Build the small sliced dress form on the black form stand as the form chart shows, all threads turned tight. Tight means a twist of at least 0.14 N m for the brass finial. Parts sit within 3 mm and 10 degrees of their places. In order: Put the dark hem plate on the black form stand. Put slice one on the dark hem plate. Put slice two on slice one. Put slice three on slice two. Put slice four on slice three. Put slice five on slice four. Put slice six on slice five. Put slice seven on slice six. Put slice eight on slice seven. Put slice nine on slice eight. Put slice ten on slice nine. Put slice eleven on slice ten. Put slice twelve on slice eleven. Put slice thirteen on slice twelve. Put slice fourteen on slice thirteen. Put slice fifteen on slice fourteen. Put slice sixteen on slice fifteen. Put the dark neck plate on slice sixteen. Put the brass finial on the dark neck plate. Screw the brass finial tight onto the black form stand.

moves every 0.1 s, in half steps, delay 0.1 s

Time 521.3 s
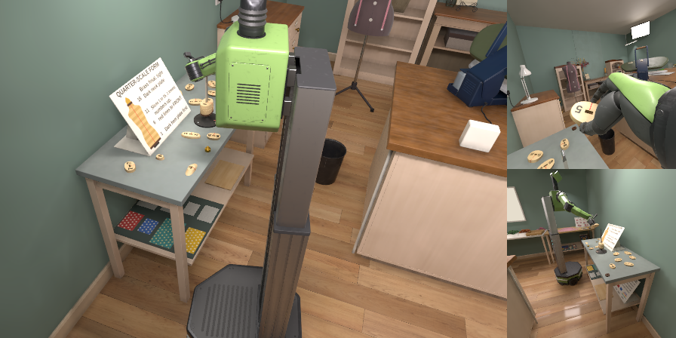C539 R475676649502555583585454528031t516514625i514575625m506545563r490543556e516629592

hold
hold
R489490513500508504500
R477480525498516510500
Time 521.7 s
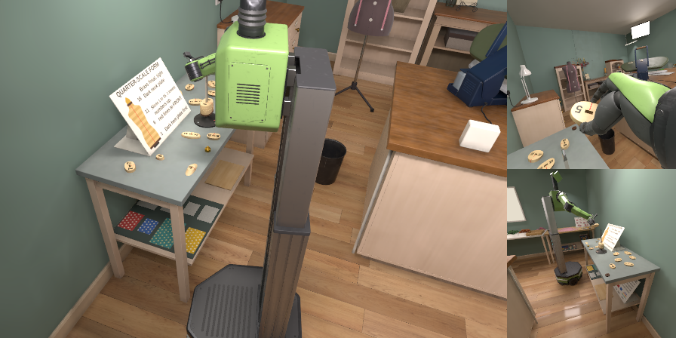C539 R475676649502555583585455528031t516514625i514575625m506545563r490543556e515630592

R467472536497524514500
R468470539493528517500
R471474536490528520500
R478480530488528519500
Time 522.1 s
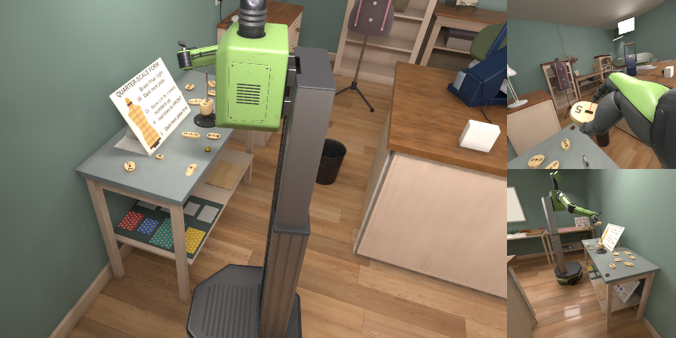C539 R469670657511559580593465513031t516514625i514575625m506545563r490543556e504634591

R481488522486528520500
R483494517486526520500
R483506511484526519500
R484510507482524519500
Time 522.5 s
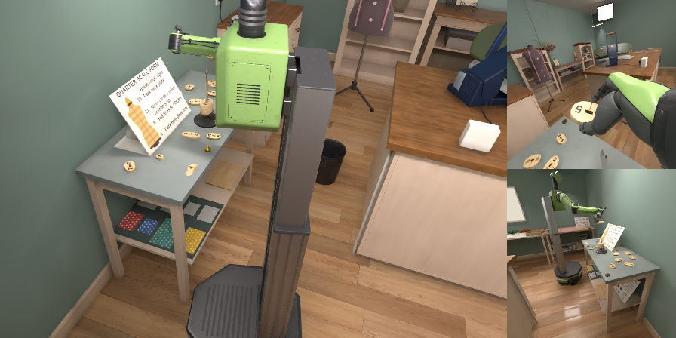C539 R465669661517569570598479497031t516514625i514575625m506545563r490543556e492635589

R484518498482524519500
R482524491482524519500
R481534482480526518500
R482538476481524516500
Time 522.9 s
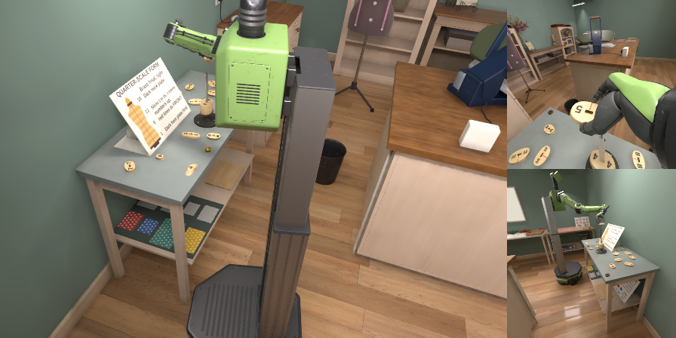C539 R462674660518580557598491482031t516514625i514575625m506545563r490543556e480634587

R482536474484520513500
R488530476488516508500
R493516484494510504500
hold
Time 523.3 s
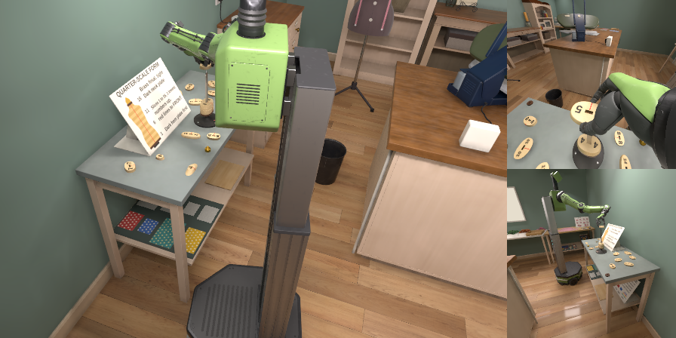C539 R459681654518587545595496469031t516514625i514575625m506545563r490543556e472633585

R500500500
hold
hold
R502504501498498499500
R504508501
